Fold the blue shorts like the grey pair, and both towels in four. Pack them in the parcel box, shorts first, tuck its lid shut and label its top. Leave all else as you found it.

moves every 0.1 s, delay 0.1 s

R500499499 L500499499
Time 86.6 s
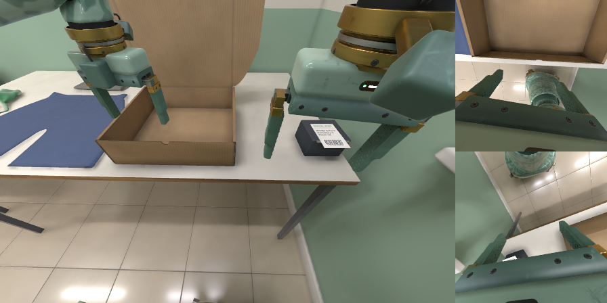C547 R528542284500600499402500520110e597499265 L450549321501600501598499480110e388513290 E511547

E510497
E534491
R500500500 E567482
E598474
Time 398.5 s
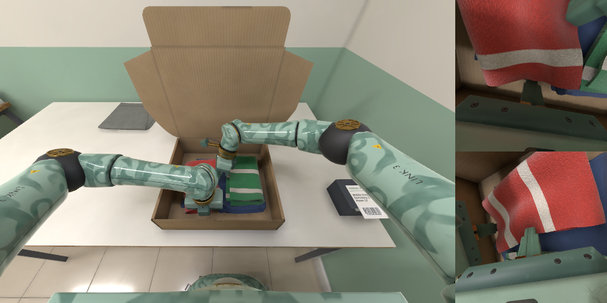C549 R485631325466588468498534594000e560556305 L481639300500600500600500501000e411568296 E500549

R504482500
R505478500
R504482500
R502491500
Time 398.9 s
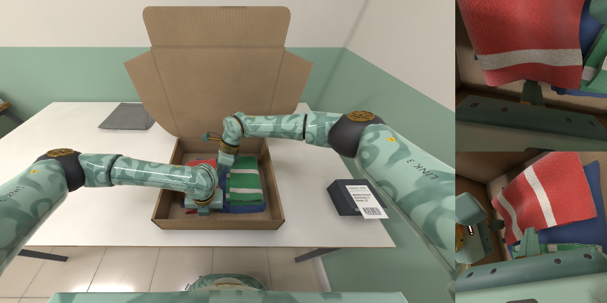C549 R487623325466588468498534594000e564551306 L481639300500600500600500501000e411568296 E500549

hold
hold
hold
hold
R507493505503499496500 L501497499
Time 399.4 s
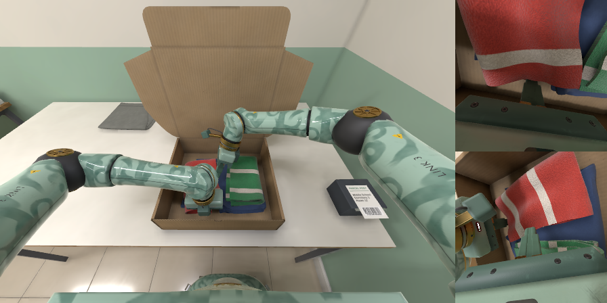C549 R488621325466588468498534594000e564550306 L481639300500600500600500501000e411568296 E500549

R514487510507499493500 L501493499
R518484511509498492500 L500490499
R519484510509498492500 L500489499
R520485510509498491500 L500488499
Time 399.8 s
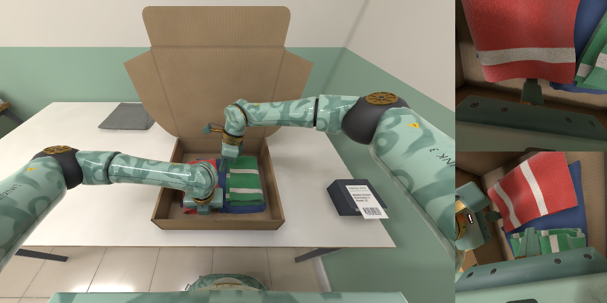C549 R494616329476594476499524597000e566543306 L481636300500600500600500501000e411567297 E500549

R521485510508498492500 L500487499
R524483508505498495500 L499485500
R526482507 L498483501
R523485506 L498484501
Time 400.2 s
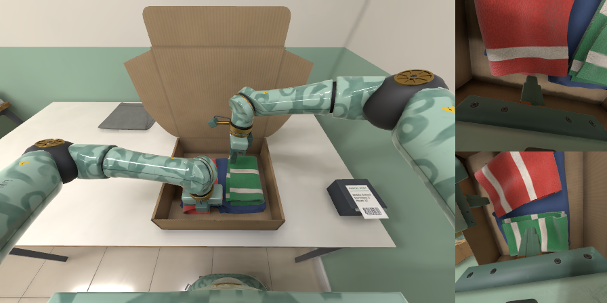C549 R503609333485598486498514599000e570534306 L481630300500600500600500502000e410563298 E500549

R518489504 L498488503
R510494502 L496493509
L496497515e496501498
L496499518
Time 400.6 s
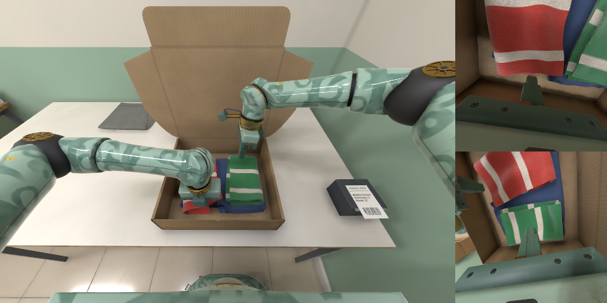C549 R510605335485598485498515599000e576530305 L479626303500600500600500501000e408559299 E500549

L497501516
L499503510
L500505503
L500509499
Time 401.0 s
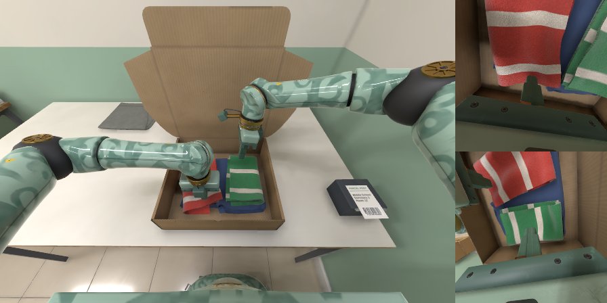C549 R510605335485598485498515599000e576530305 L478627309500600500600500501000e408560298 E500549

L500512499
L500513500
L500513499
L500510499
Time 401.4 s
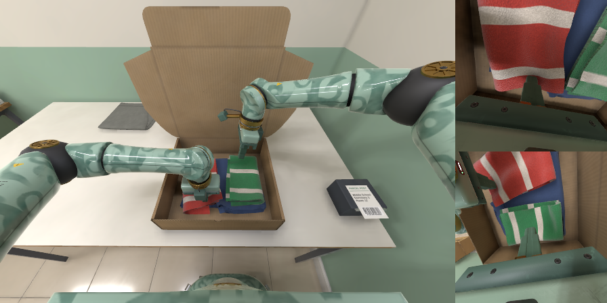C549 R510605335485598485498515599000e576530305 L478632309500600500600500501000e409563297 E500549

L500506499
L499503499
L497501499
L494500498
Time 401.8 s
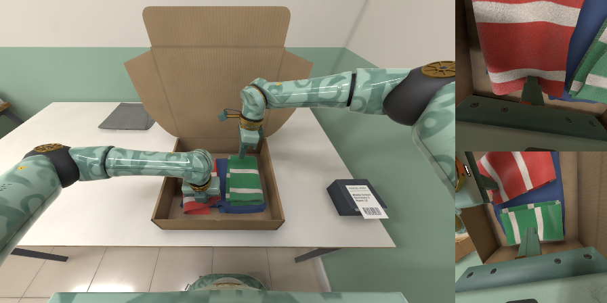C549 R510605335485598485498515599000e576530305 L478635308500600500600500501000e409565296 E500549

L492500498
L490500498
L490500497
L490500497
